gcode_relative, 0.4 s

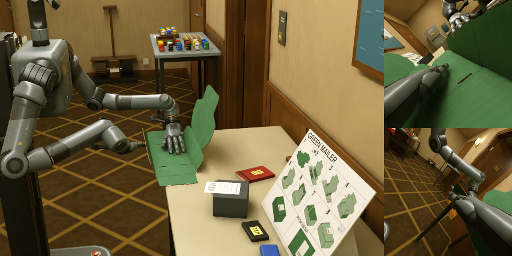R 336 -95 811, 8 20 -98, 34 91 22, 28, tips 58 103 74, 33 143 97, 6 153 101, -22 148 92. L 530 83 765, 2 -25 -97, -2 97 -25, 29, tips 59 -103 74, 33 -142 97, 6 -154 100, -22 -143 98. Base. Camera 376 -1782 1605, 12 93 -36, 99 -14 -2

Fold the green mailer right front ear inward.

T1 G91 G1 X-11.7 Y-0.6 Z-2.8 A-1.1 B0.4 C-0.1 S28.5
T1 M100 (ring) -0.1 -2.2 3.4
T2 G91 G1 X0.0 Y0.0 Z0.0 A0.0 B0.0 C0.0 S13.6
T2 M100 (thumb) -0.9 0.3 -0.1
T2 M100 (index) -0.1 -1.2 -0.3
T2 M100 (middle) 0.0 1.0 0.9
